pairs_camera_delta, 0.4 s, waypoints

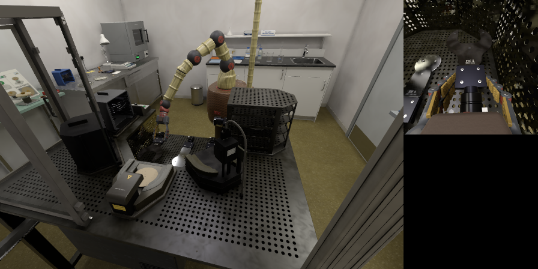R -323 30 1395, -12 98 -16, -98 -9 19, 78. Base. Camera 882, -4 -83 -55

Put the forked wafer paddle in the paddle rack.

position x=+53 y=-83 z=-114 rotation rx=-0.5 ry=-22.3 rz=-14.4 grip=-22 | base forward=+0 left=+0 turn_left=+0.0
